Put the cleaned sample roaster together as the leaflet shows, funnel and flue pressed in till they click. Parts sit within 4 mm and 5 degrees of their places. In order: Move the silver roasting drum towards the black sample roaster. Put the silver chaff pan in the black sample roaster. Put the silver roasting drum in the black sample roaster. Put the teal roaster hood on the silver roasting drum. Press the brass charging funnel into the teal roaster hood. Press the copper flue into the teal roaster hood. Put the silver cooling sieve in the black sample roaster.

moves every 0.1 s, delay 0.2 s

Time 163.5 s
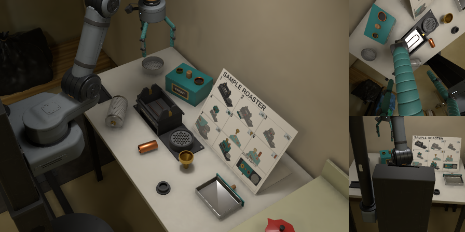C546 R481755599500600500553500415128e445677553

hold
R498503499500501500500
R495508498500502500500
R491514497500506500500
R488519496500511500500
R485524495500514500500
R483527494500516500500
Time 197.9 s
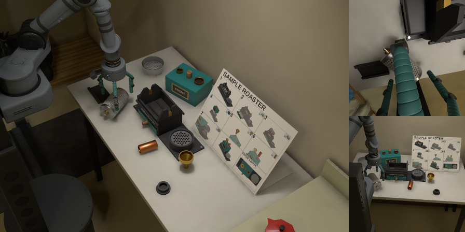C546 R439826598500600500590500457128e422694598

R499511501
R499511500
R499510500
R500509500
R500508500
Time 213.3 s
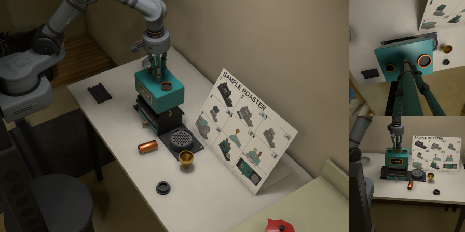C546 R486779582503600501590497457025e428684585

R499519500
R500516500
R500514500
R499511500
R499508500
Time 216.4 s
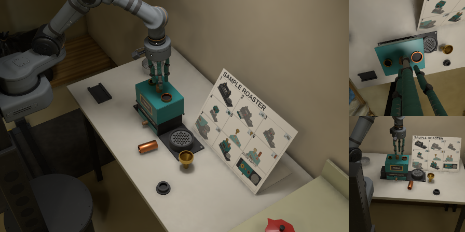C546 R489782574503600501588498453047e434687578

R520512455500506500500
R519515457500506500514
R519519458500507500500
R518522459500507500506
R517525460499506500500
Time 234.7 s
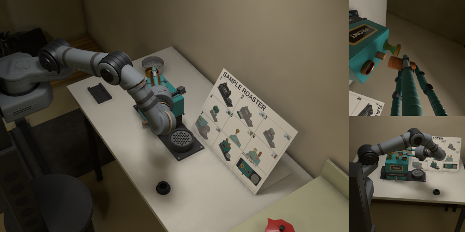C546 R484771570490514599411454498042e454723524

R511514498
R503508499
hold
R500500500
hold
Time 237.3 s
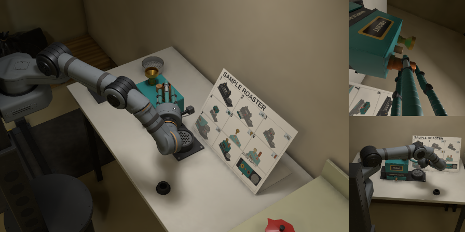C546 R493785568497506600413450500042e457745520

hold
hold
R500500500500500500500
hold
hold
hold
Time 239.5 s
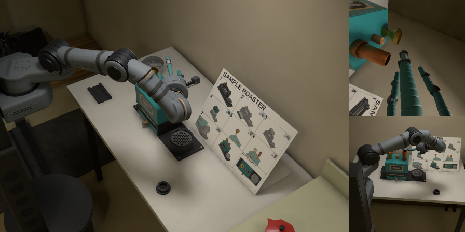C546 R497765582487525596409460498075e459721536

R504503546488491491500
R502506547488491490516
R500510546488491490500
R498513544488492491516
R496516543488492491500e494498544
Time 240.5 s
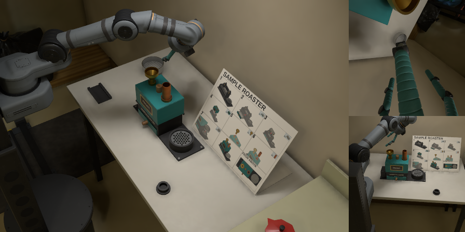C546 R497777630474573564404487476122e456715584

R487530533488491491500
R486532532488491490500
R485533529487491490500
R484533528487491490500
R485534526488492490500
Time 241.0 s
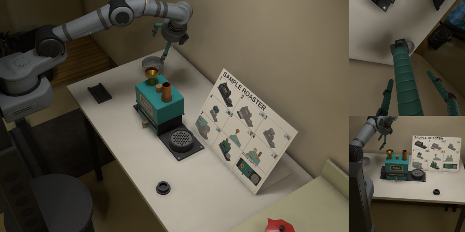C546 R490793649479589540408496461128e448717607

R484536525488491490500
R484536524487491490500
R484536523487491490500
R485533521489492491500
R487529518490493492500
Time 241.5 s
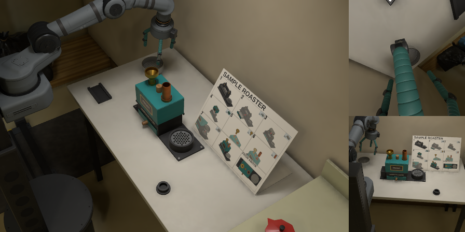C546 R481813663491599514416500446128e437725628

R491521512493495494500
R494512507496497496500
R498505503498498498500
hold
hold
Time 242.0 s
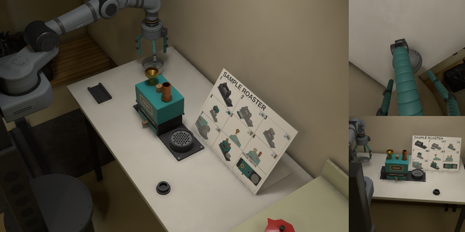C546 R476824670500600500421500438128e431731636

hold
R499503502
R499508504501500501500
R499514504
R500518503
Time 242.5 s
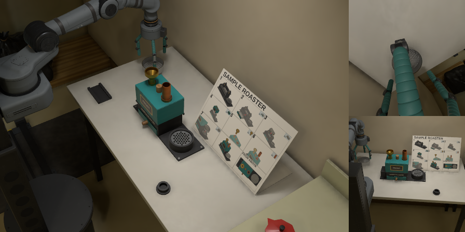C546 R476826671501600500422500437128e431734637

R499518503
R500517501
R500514501
R501510500
R500505500
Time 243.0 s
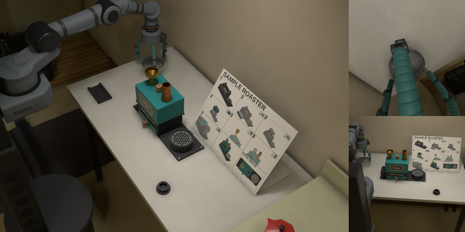C546 R475835672500600500422500438128e432742637

hold
hold
hold
R500500500500500500460
R500500500500500500460
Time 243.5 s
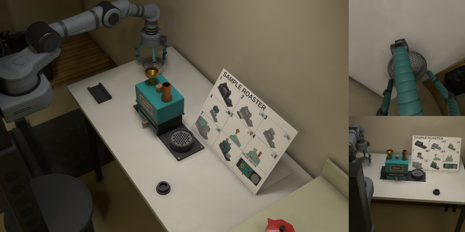C546 R475837672500600500422500438128e432743637

R500500500500500500460
R500500500500500500460
R500500500500500500460
R500500500500500500460
R500500500500500500490
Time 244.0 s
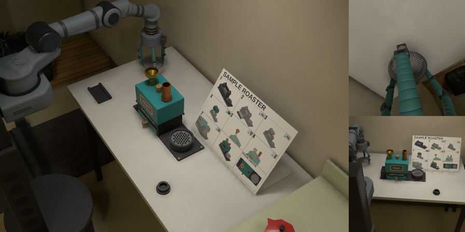C546 R475837672500600500422500438109e432743637

R500500500500500500490
R500500500500500500490
hold
hold
hold
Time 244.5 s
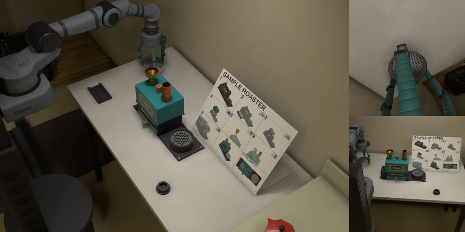C546 R475837672500600500422500437107e432742637

R500494500
R501486499e498492500
R505473494
R509463488
R516460479
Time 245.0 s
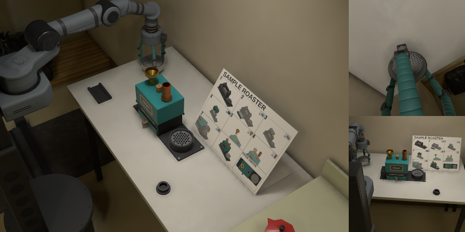C546 R476830672500600500422500437107e432738637

R522461472
R525465465
R525468463500501501500
R524469462e514483474
R523470461
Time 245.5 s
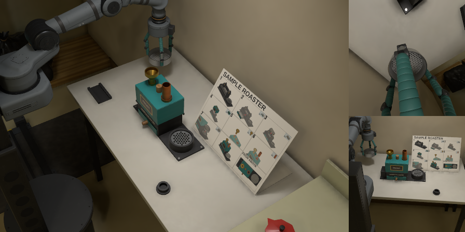C546 R488810656500600501422500438107e438722627

R522471460
R521471459
R520473458
R519473458
R517473457
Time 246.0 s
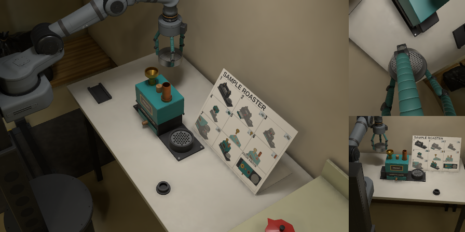C546 R498796635500600500422500438107e443715615

R516473455
R514474454
R513475453
R511476453
R510477452
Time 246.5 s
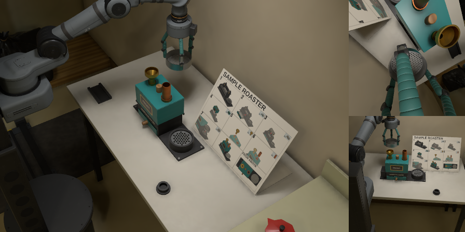C546 R507781610500600500422500438107e449707599

R508479451
R505481450
R504483448
R502487448
R500493447
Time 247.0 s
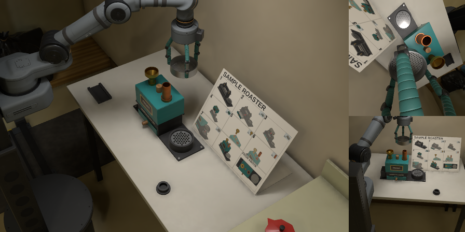C546 R511769583500600500422500438107e452701581

R498501447e500499472
R497514451
R496527458
R497539468
R498547478
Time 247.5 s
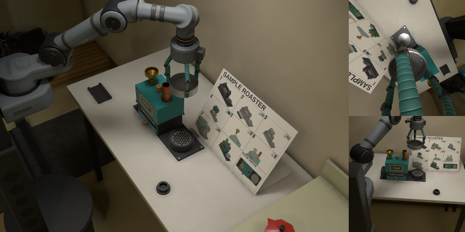C546 R509771555500600501422500438107e452699565

R498551487
R499552493
R500553497
R500553498
R500550500
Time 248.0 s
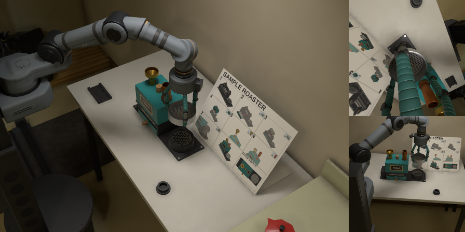C546 R508801545499600500422499438107e454710560

R500544500
R500532501
R500519501
R500508501
hold
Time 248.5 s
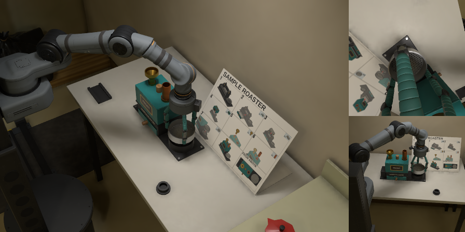C546 R508821545499600500422499438107e457721560

hold
R500502502
R500506503
R500508502
R500507501
R500505500
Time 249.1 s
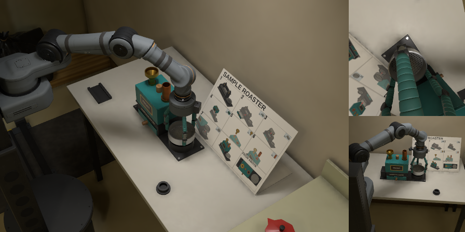C546 R508824546499600500422500438107e458724560

R500504500
hold
R500501500
hold
hold
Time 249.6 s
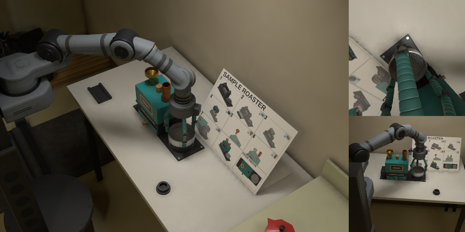C546 R508827546500600500422500438107e458725560

R500500500500500500514
hold
hold
hold
hold
hold
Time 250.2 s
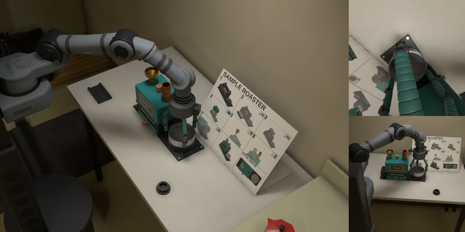C546 R508826546500600500422500438121e458725560

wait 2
R499495500
R499488500
R500477499
R500467497e495482500
R497461491e492479497
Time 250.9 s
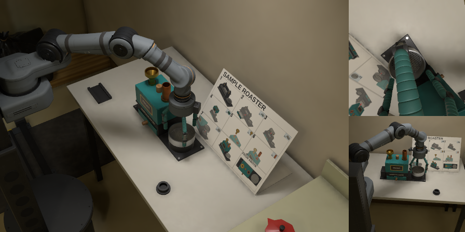C546 R508823546500600500422500438122e458723560

R495458485
R493458478
R492460475
R492464477
R494469482
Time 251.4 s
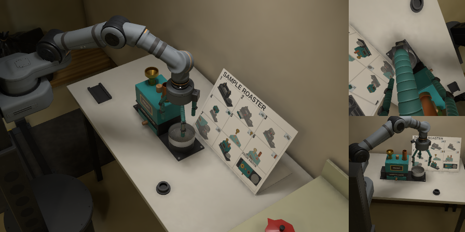C546 R505799537501600500422500438121e451708556

R496478488
R498487493
R499494497
hold
hold
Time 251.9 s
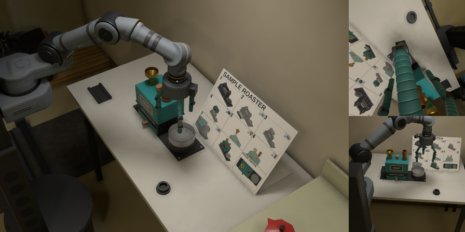C546 R503788531500600500422500438121e449702552

hold
hold
hold
hold
hold
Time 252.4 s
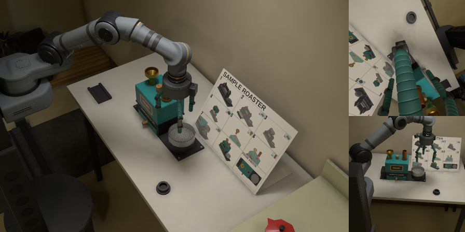C546 R503788531500600500422500438122e449702552

hold
hold
hold
hold
hold
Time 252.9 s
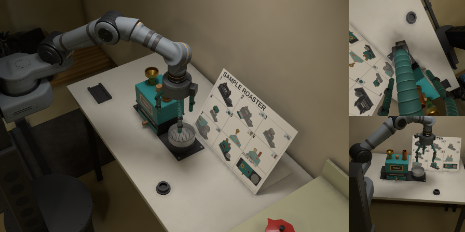C546 R503788531500600500422500438121e449702552

done
